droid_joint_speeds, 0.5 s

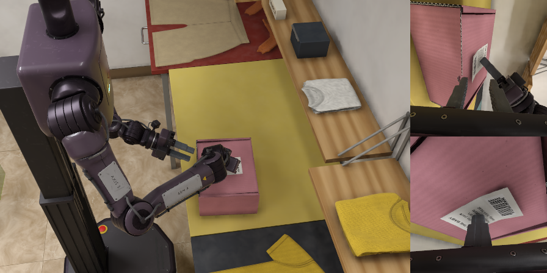R joints 17 25 -41 87 -44 -36 33, 481 -22 133, 30 46 -84, -83 56 1, 0. L joints -9 30 -74 100 53 -8 -69, 349 18 166, 88 -30 -36, 36 -5 93, 36. Torso joints 945. Base. Camera 272 -982 1397, 9 65 -75, 99 -14 -1

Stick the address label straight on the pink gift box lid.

[0.00, 0.00, 0.00, 0.00, 0.00, 0.00, 0.00, 1.00, -0.08, 0.53, -0.02, 0.37, -0.10, 0.09, 0.11, 0.51, 0.000, 0.000, 0.000, 0.000]
